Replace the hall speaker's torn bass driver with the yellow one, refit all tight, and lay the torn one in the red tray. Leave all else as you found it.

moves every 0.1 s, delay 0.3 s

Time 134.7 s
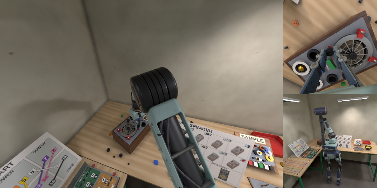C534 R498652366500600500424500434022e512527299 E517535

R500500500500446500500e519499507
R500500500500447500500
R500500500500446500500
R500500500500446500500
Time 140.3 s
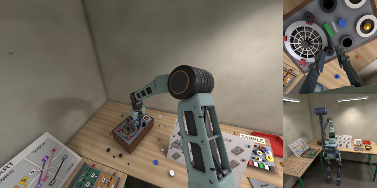C534 R497652366500600500584500554033e539528310 E517535

R500500500500553500500
R500500500500553500500
R500500500500554500500
R500499500500553500500
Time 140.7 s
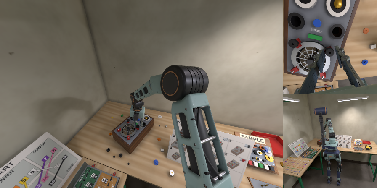C534 R497652366500600500599500485033e533527307 E517535

R500500500500553500500
R500500500500553500500
R500500500500554500500
R500500499500553500500
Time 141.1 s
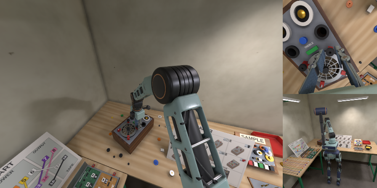C534 R498652366500600500549500413033e526526304 E517535

R500500499500553500500
R500500500500554500500
R500500500500554500500
R500500500500550500500e489502496
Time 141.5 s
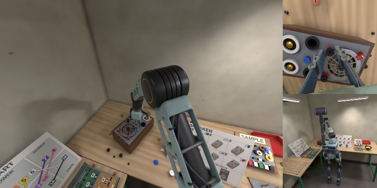C534 R498652366500600500470500405033e519526302 E517535

R500500500500531500500
hold
R500500500500501500500
hold
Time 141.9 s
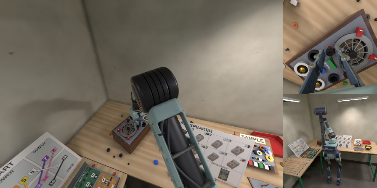C534 R498652366500600500413500451033e512527299 E517535

R500500500500500500480
hold
hold
hold
hold
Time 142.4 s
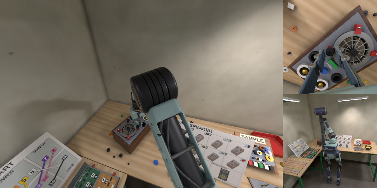C534 R498652366500600500411500454033e512527299 E517535

hold
R500500500500496500500
R500500500500477500500
R500500500500457500500
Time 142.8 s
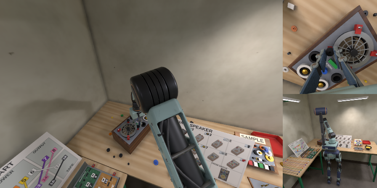C534 R498652366500600500411500454023e512527299 E517535

R500500500500449500500
R500500500500447500500
R500500500500446500500
R500500500501446500500
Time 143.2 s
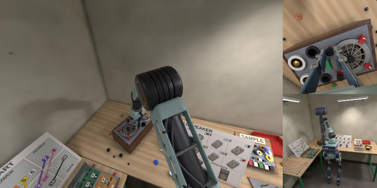C534 R498652366500600500432500427023e515526300 E517535

R500500500501446500500
R500500500501446500500
R500499500500447500500
R500499500500447500500
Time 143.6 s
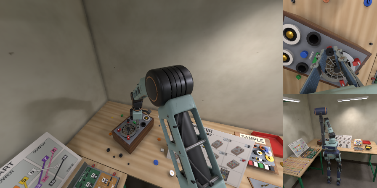C534 R498652366500600500516500401023e521526303 E517535

R500499500500447500500
R500499500500447500500
R500499500500446500500
R500499500500446500500
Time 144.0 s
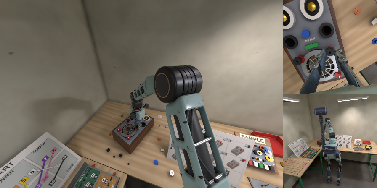C534 R497651366500600500582500443023e528526305 E517535

R500499500500446500500e520504507
R500499500500447500500
R500499500500447500500
R500499500500446500500
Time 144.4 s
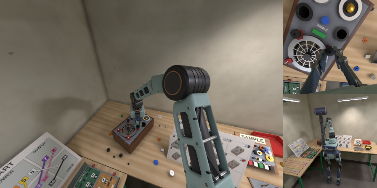C534 R497651366500600500598500522023e534527308 E517535

R500499500500446500500
R500499500500447500500
R500499500500446500500
R500499500500446500500
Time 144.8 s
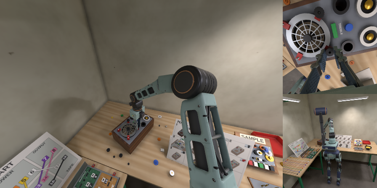C534 R497651366500600500552500586023e542529311 E517535

R500499500500447500500
R500499500500446500500
R500499500500445500500e519511507
R500499500500446500500
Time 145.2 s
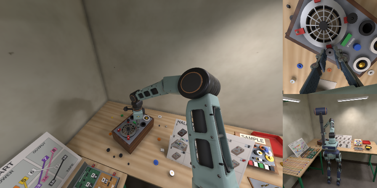C534 R497651366500600500474500597023e549532314 E517535

R500499500500447500500
R500499500500446501500
R500499500500446501500
R500498500500447500500
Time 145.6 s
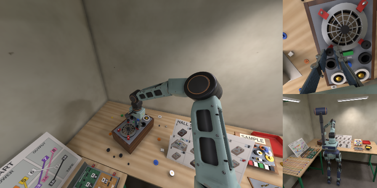C534 R497651366500600500417500556023e556537317 E517535

R500499499500447500500e514515507
R500501499500450500500
R500501500500468500500
hold
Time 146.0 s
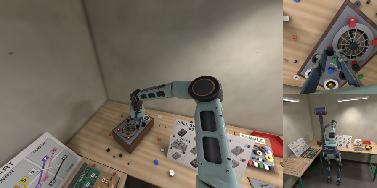C534 R497650366500600500405500468023e562542320 E517535

hold
hold
R501492498500506500500
R502485497500514500500
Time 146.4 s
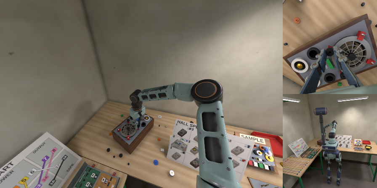C534 R497651366500600500424500435023e565546322 E517535

R507484493500528500500
R513490488499541500500
R516494485499548501500
R517497484500550500500
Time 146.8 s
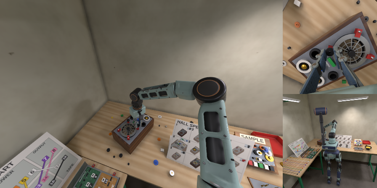C534 R498646365500600501415500448023e565544320 E517535

R516499485500549500500
R516500485499549500500e498481481
R517499485499549500500e497482481
R517499485499549500500e494481481
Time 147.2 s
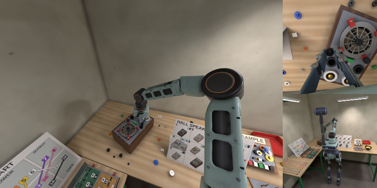C534 R504644360500600500400500507023e565533312 E517535

R516500485500549500500e491481480
R516501484500549500500e490482481
R516503485499549500500
R515507486499549500500
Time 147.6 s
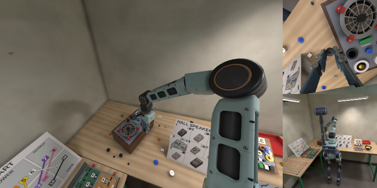C534 R512644352499600500439500579023e564524303 E517535

R513512488499549500500
R511515490500549499500
R508519493500549499500
R504521496500548500500
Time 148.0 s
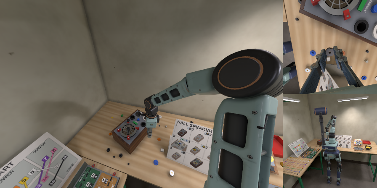C534 R518646347499600500499500600023e559517295 E517535

R502522498500549500500
R501522499500550500500
R500522500500549500500
R500522501500549500500
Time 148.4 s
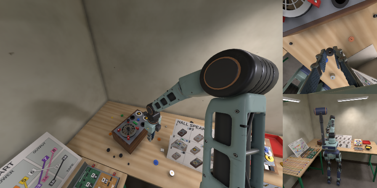C534 R522655343500600500574500568023e553517296 E517535

R499522500500549500500
R499523500501548500500
R500524500501545500500
R500525500500541500500
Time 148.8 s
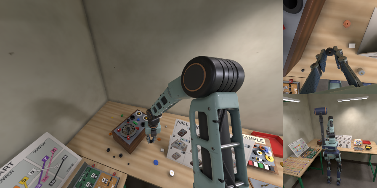C534 R522665343500600499600500499023e544520301 E517535

R500527500500525500500
R500528500
R501523500
R500516500500500500500
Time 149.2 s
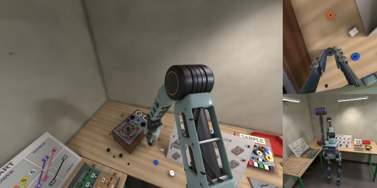C534 R522676343500600500580500440023e535526307 E517535

R500508500
hold
hold
R500502500500500500513
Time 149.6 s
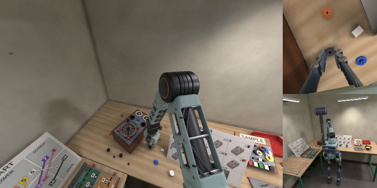C534 R522685343500600500578500438023e532533313 E517535

hold
hold
hold
hold
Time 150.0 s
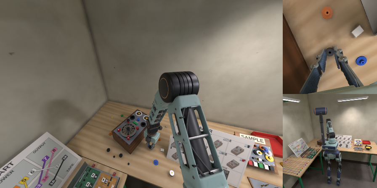C534 R522685343500600500578500438023e532533313 E517535

hold
R500494499
R500485499
R500473500500505500500
R499464501500515500500
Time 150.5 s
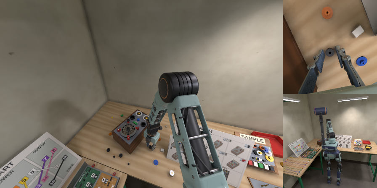C534 R522685343500600500578500438036e532533313 E517535

R499457500500524500500e503473470
R500452500500529500500e502472465
R499449502500532500500
R495450504499533500500
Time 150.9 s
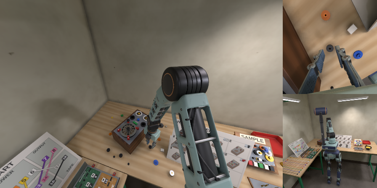C534 R522674343500600500572500430036e533525306 E517535

R486459512499533500500
R474472523500533500500
R465486530500533500500
R462496533499533500500
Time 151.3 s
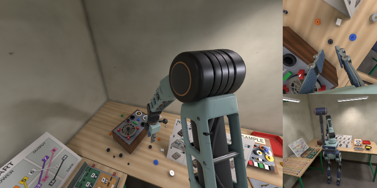C534 R521653344500600500533500405036e533514291 E517535

R461499534500533500500
R460500535500533500500
R460500534501533501500
R461501534501533501500
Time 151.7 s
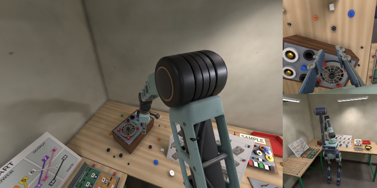C534 R510645354500600500489500401036e524517292 E517535

R464500532501531500500
R467500529501528500500
R472501524501523501500
R478502519501519501500
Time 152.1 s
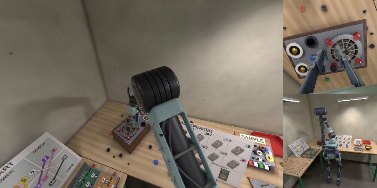C534 R491645370500600499438499422036e511528300 E517535

R486502512501513500500
R494501505
hold
R501500500500500501500
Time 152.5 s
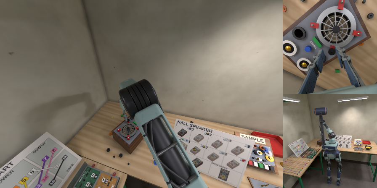C534 R478645381500600500414500450036e502539305 E517535

hold
hold
R500508501
R500515501
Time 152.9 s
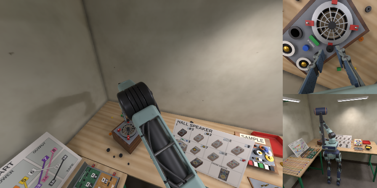C534 R476645382500600500411500454036e501541306 E517535

R500518500
R500514500
R500508500
hold
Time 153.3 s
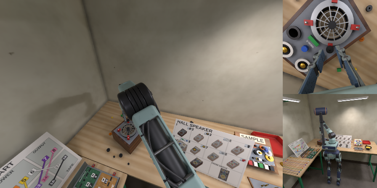C534 R476647383500600500411500454036e501542307 E517535

hold
hold
R499500500500500500477
hold
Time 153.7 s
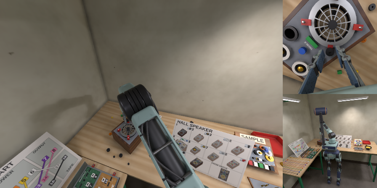C534 R477652383500600500411500454036e501544308 E517535

R500500500
hold
hold
hold
R500500500500488500500
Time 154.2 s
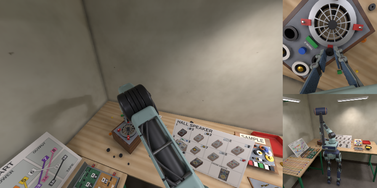C534 R476652383500600500411500454024e501544308 E517535

R500500500500467500500
R500500500500451500500
R500500500500445500500
R500500500500446500500
